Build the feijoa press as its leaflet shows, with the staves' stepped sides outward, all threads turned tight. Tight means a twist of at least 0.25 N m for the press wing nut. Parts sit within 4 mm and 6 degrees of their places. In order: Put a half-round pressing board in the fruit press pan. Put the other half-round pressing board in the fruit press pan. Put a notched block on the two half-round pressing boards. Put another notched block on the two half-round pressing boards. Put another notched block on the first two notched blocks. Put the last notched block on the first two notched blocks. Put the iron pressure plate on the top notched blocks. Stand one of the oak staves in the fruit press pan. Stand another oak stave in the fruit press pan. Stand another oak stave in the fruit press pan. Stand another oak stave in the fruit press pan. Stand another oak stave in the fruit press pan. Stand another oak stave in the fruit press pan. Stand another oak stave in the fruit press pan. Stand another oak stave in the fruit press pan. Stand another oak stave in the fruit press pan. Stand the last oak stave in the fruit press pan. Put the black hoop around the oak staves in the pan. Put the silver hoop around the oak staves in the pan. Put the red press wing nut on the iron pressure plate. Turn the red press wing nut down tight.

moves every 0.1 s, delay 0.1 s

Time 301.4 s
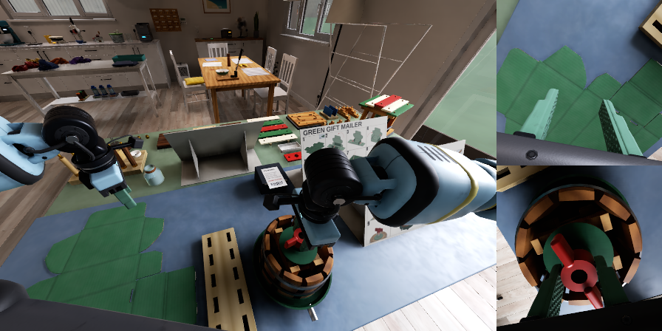C542 R531602296500600499488501599037e607546282 L417595320500600500563500422050e362544266

R500500500500508500500
hold
R500500500500504500500
hold
hold
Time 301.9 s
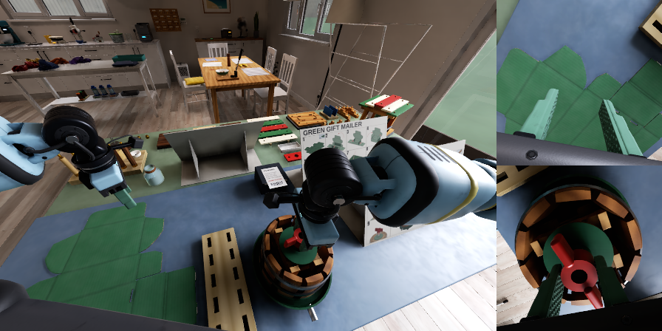C542 R531602296500600499492501600037e607546282 L417595320500600500563500422050e361544266

R500500500500502500517
R500500500500501500500
hold
hold
hold
